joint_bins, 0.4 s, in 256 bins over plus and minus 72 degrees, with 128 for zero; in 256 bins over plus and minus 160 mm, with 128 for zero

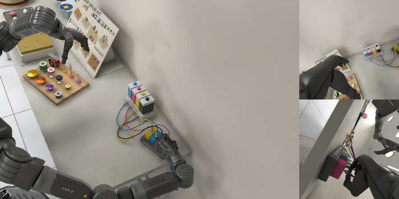R joints 60 55 -15 45 131 -91 -164, 619 -480 83, 90 39 -19, -39 92 5, 0, tips 20 36 106, 19 55 108, 7 46 62, -10 44 56, -22 42 51. L joints 130 -2 -59 71 69 -115 66, 500 -69 363, 0 0 -100, -100 0 0, 96, tips 15 12 123, 21 -106 124, 4 -106 125, -13 -107 122, -28 -104 102. Torso joints 140. Base. Camera -130 -888 1160, 57 40 -71, 64 -77 8

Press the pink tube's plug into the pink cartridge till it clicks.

127 128 128 128 128 128 127 0 127 123 133 126 133 132 128 128 127 128 128 127 128 128 128 128 128 128 128 128 128 128 255 128 128 128 128 128 128 128 128 128 128 128 128 128 128 128 128 128 128 128
